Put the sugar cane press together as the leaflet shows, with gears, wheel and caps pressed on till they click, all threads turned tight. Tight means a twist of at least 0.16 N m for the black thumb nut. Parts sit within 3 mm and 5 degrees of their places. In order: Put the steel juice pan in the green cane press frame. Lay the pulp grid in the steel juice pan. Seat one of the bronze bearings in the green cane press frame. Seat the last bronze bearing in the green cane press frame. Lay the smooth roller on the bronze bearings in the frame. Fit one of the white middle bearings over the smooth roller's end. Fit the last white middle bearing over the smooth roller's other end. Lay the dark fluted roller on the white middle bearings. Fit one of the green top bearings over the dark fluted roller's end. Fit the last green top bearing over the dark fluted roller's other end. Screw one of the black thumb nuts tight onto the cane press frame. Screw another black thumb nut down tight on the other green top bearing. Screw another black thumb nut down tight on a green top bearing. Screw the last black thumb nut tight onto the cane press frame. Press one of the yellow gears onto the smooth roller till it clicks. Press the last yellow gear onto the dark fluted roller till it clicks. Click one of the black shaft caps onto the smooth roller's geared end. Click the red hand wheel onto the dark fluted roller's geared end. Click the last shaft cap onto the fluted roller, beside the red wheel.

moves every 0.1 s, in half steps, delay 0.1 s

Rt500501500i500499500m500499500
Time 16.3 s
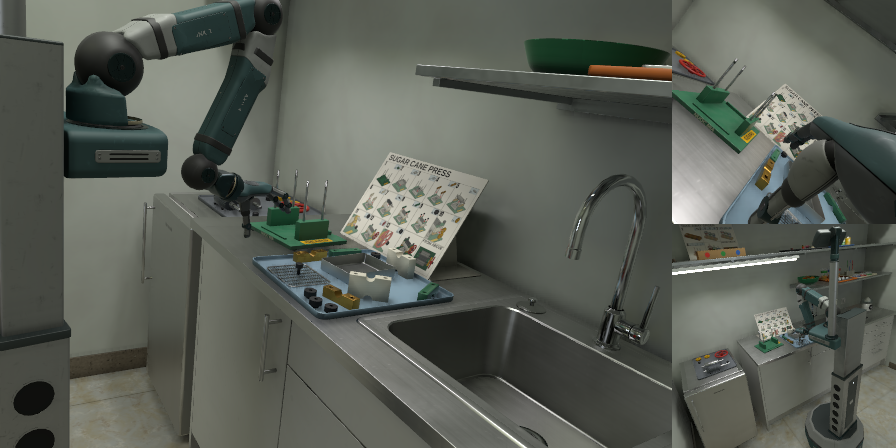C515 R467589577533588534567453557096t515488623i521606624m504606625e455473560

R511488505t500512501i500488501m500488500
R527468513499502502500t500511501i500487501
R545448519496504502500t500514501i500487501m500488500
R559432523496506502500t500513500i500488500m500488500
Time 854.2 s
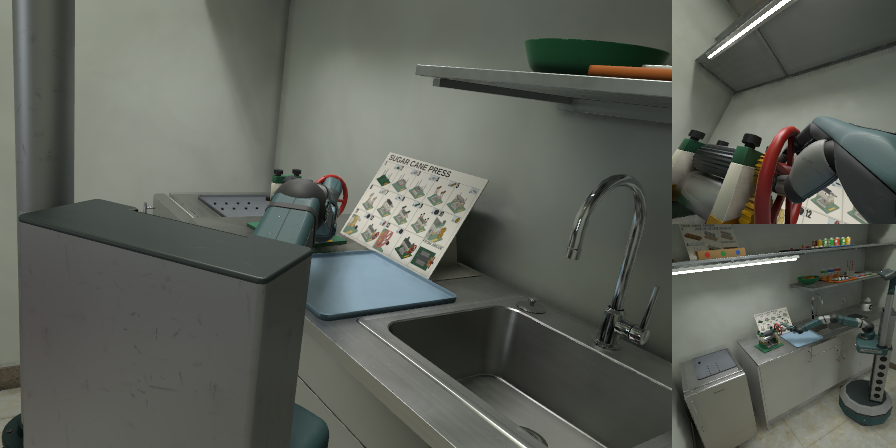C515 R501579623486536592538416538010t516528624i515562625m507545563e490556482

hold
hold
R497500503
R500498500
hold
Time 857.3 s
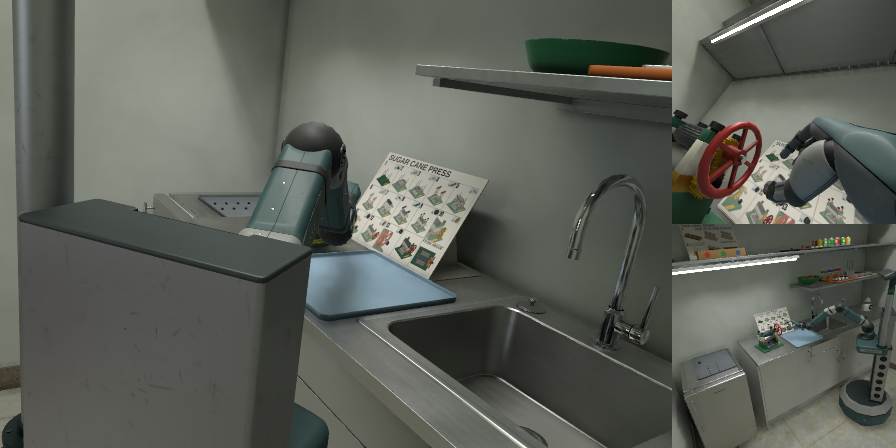C515 R516579598503547588530416544026t515519624i515576625m507544574e494531468

R575516441474514475500
R575516439475514477500
R574518437473512477500
R572518435473512477500
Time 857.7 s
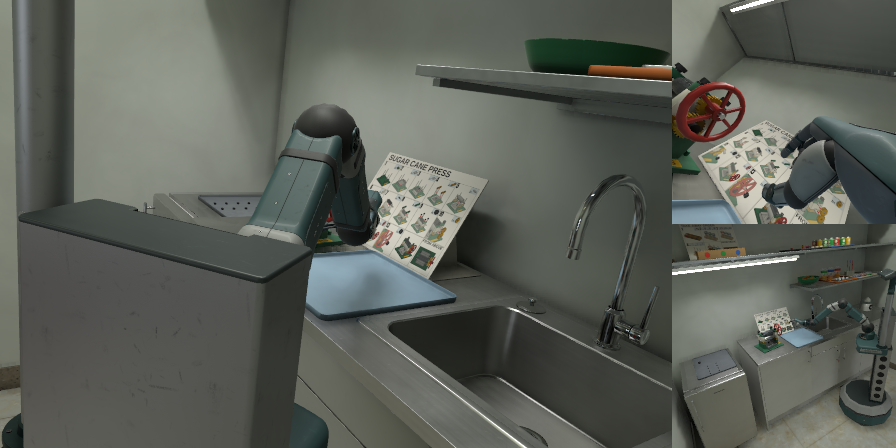C515 R533583585522560577521420557028t515517624i515577625m507544574e498523460

R570516434473510477500
R567516432471510478500
R566516428469508480500
R562518427469508480500
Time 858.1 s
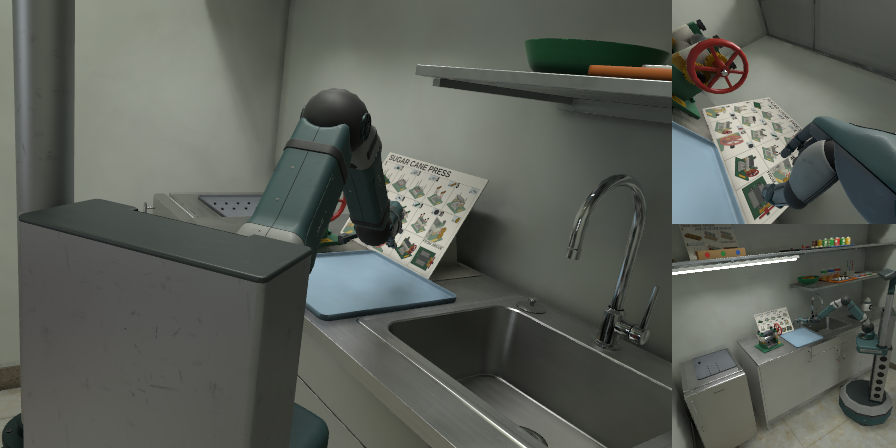C515 R548587570538570561513431571029t515517624i515577625m507544574e501517452

R560518426469506480500
R559520424469506480500
R557520422468504482500
R555520421466504483500
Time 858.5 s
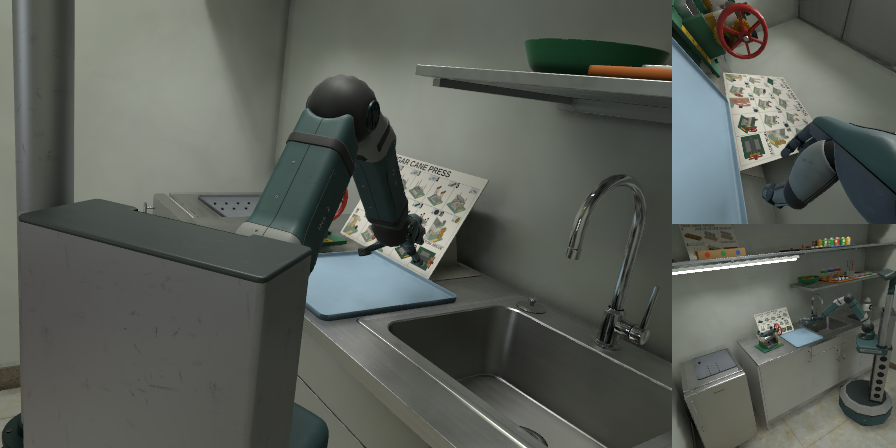C515 R560592553551575543507447585029t515517624i515577625m507544574e502512445

R552518419466502483500
R549520416466502485500
R547522414466500485500
R543520415466498487500
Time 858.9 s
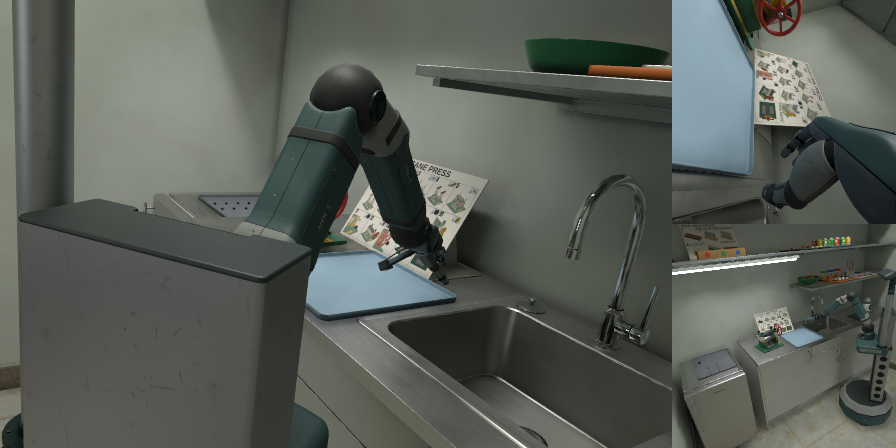C515 R571596535561576524502469595029t515517624i515577625m507544574e504508438

R537520416467498489500
R533518423469498490500
R527516433474498493500
R520512449481498496500
